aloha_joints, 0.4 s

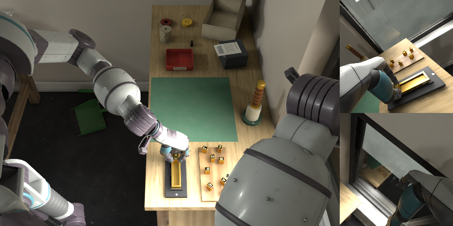R joints 97 48 -60 94 -114 92 -142, 756 -277 590, 0 0 -100, 100 0 0, 119, tips 21 -14 152, 30 130 154, 6 130 155. L joints 35 45 -63 124 12 -76 65, 502 99 52, 1 -1 -100, -100 10 -1, 4, tips 22 -41 153, 24 -75 154, 9 -56 78. Torso joints 567. Base. Camera 344 -610 1244, 12 61 -78, 98 -18 1
[0.617, 0.792, -1.099, 2.168, 0.202, -1.320, 1.131, 0.03, 0.022, -0.041, 0.153, 0.024, -0.075, 0.154, 0.009, -0.056, 0.078, 1.692, 0.842, -1.054, 1.633, -1.984, 1.597, -2.470, 1.00, 0.021, -0.014, 0.152, 0.030, 0.130, 0.154, 0.006, 0.130, 0.155, 0.567, 0.000, 0.000, 0.000]

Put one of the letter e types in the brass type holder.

[0.616, 0.796, -1.097, 2.168, 0.202, -1.316, 1.131, 0.00, 0.026, -0.062, 0.146, 0.028, -0.054, 0.147, 0.009, -0.056, 0.078, 1.692, 0.843, -1.054, 1.634, -1.984, 1.597, -2.469, 1.00, 0.021, -0.014, 0.152, 0.030, 0.130, 0.154, 0.006, 0.130, 0.155, 0.567, 0.000, 0.000, 0.000]
